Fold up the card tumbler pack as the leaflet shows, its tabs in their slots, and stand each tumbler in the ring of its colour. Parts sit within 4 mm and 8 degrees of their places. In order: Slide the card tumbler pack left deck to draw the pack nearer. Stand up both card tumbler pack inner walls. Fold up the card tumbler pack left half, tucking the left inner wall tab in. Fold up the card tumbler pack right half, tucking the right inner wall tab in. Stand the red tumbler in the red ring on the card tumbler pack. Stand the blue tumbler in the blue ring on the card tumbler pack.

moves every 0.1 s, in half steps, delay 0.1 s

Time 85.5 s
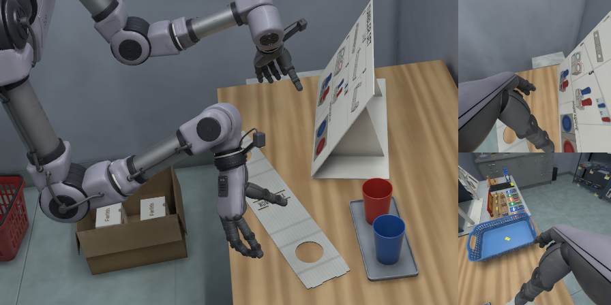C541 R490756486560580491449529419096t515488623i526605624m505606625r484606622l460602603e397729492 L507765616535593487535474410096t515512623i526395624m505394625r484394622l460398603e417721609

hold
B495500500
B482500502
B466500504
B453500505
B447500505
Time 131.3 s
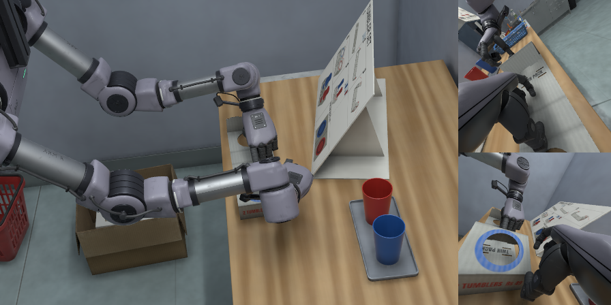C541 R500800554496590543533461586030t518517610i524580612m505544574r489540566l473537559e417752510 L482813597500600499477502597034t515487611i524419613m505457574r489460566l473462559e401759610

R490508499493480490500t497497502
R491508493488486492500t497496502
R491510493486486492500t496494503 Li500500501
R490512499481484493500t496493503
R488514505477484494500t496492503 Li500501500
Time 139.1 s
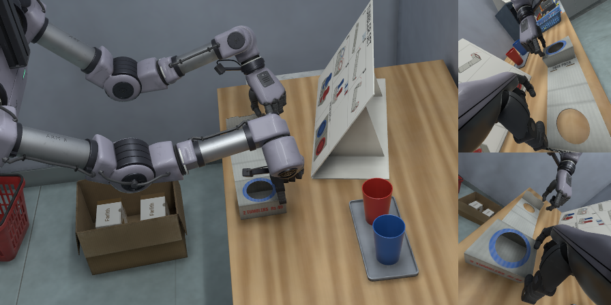C541 R497802557501600499504501600034t516513611i524579611m505544574r489540566l473537559e420745526 L491798621501600495443504582033t516486611i524420612m505457574r489460566l473462559e402757626

R495516496 L515546542496486501500
Ri500502504 L506560510496494499500
Rt500504499 L498558491
L494544490
L493526494
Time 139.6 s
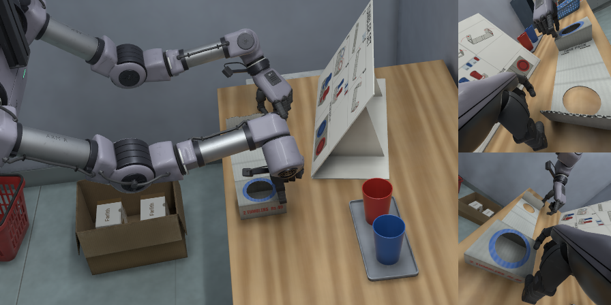C541 R497801557501600499504501600032t515514611i524579612m505544574r489540566l473537559e420745526 L495809630501600491434507575033t515486611i524420612m505457574r489460566l473462559e405754631

Rt500499501
Rt500497501i500504504
Ri500505504
hold
Ri500506504
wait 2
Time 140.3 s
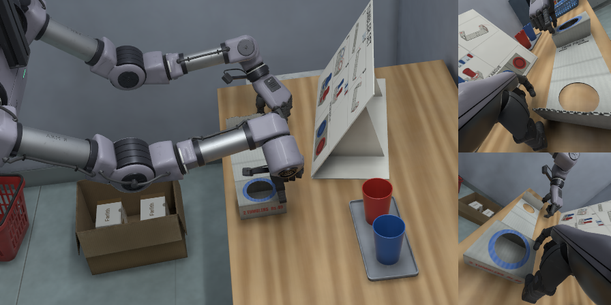C541 R497801557501600499504501600032t515513611i524578612m505544574r489540566l473537559e420745526 L495812630501600492434507575033t515486611i524420612m505457574r489460566l473462559e404754631

Ri500506503
Ri500507503 L498502499
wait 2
L491506493498500499500
Ri500507503 L485510486496500499500
L489508480
L497502481
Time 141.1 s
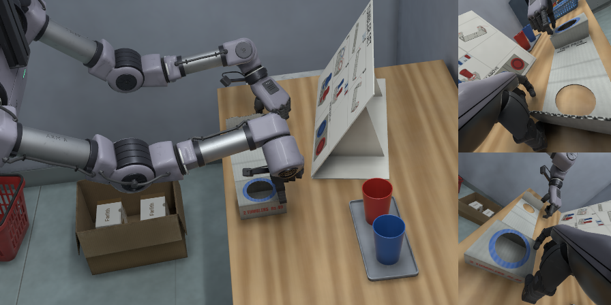C541 R497801557501600499504501600033t515513611i524579612m505544574r489540566l473537559e420745526 L493813628501599490434508575033t515486611i524420612m505457574r489460566l473462559e403756630

L500490484496500501500t501500500
L498482485494500500500
L499472487t503498499
Ri501508503 L499468487494500500500t504497498
L500466485492500500500t505496498
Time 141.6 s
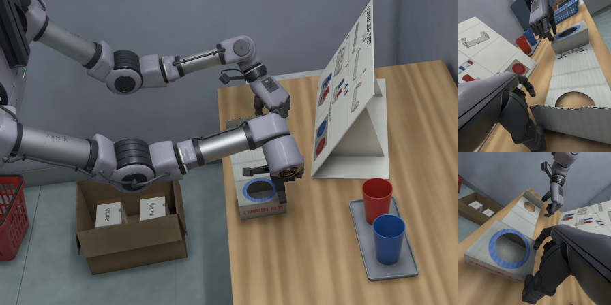C541 R497801557501600499504501600033t515513611i524579612m505544574r489540566l473537559e420745526 L493808625502599488434510575036t512489612i524420612m505457574r489460566l473462559e402757629

L500464484488500499500
Rt501501500 L500464479486500498500t505495498
Ri501509504 L500464477484500498500t506495498
L499468473482498499500
L500470471480498499500t505495499
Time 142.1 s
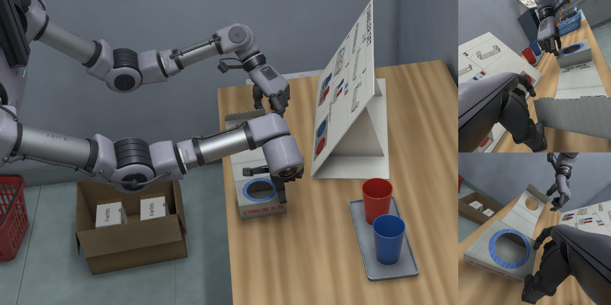C541 R498801557501600499504501600033t515513611i524579612m505544574r489540566l473537559e420745526 L494798623503598478435518574034t515487611i524420612m505457574r489460566l473462559e401757631

L499470466480498499500
L500472463480500499500
L502476455480500499500t502499500
L504484447484500500500t501500501
Rt499500500 L503494438490500499500t500500501
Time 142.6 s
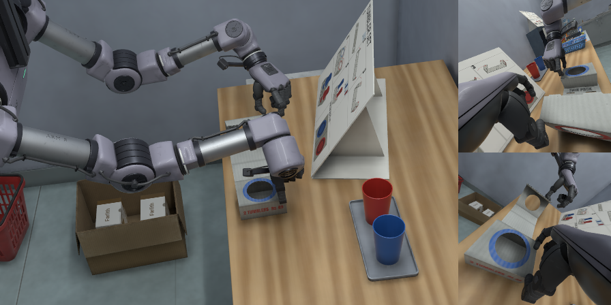C541 R498801556501600499504501600033t516513611i524579612m505544574r489540566l473537559e420745526 L495790613504592462435531569031t518485610i524420612m505457574r489460566l473462559e401757631

L505502431
Ri501509504 L503518428502498501500t499501501
L503530428506498502500
L503542438506500502500t498502501
L502544455t499502502
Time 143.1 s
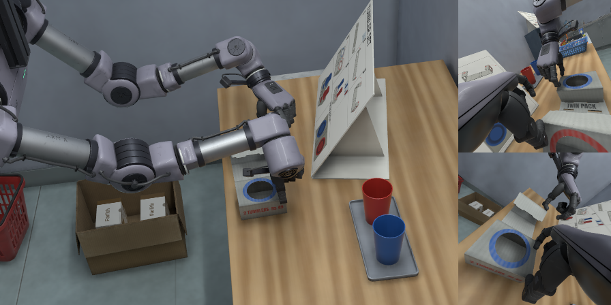C541 R498801556501600499504501600033t515513611i524580612m505544574r489540566l473537559e420745526 L497793594504592462435531569031t517485610i524420612m505457574r489460566l473462559e401759619

Ri501508503 L500534471t498503502
L499520483
L498506485
L499496481
L500492477t500501499
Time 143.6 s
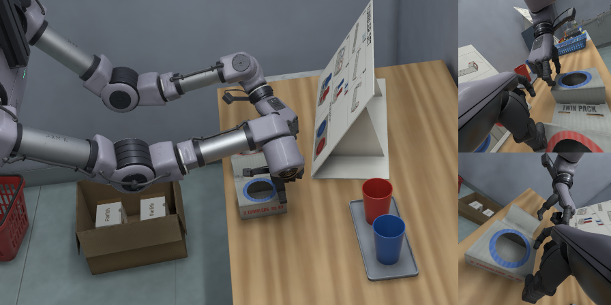C541 R498801556501600499504501600033t515513611i524580612m505544574r489540566l473537559e420745526 L497799587504593462435531569034t515488612i524420612m505457574r489460566l473462559e402758613

L500488485t500500499
L496474522
L492464560
L492478575
Ri500507504 L495500569500500500500
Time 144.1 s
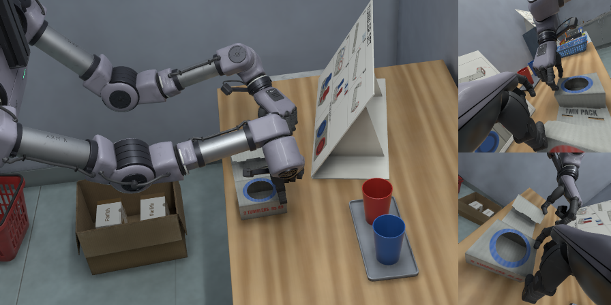C541 R498801556501600499504501600033t515513611i524581612m505544574r489540566l473537559e420745526 L497792592504593463435531569033t516486611i524420612m505457574r489460566l473462559e402758614

L494518565t498502500
Ri500506504 L493532564t496505501
L489568561502500501500t493509502
L487602553504500501500t492514504
L486578527t495509502
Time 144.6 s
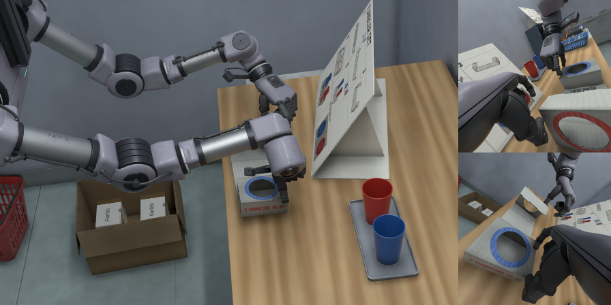C541 R498801557501600499504501600033t515513611i524579613m505544574r489540566l473537559e420745526 L497800608503593464434529570031t516485610i524420612m505457574r489460566l473462559e403757625

Ri501507503 L499520512t500501500
Lt501498500
Ri501507503 Lt502497500
hold
Ri501507503
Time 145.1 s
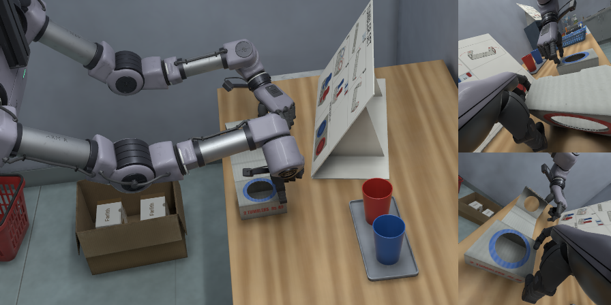C541 R498801556501600499504501600033t515513611i524579612m505544574r489540566l473537559e420745526 L497805610504593464434530570034t515487611i524420612m505457574r489460566l473462559e403756627

L495514496
L491538489498500499500
L489542480
L494524478498500499500
L499502481
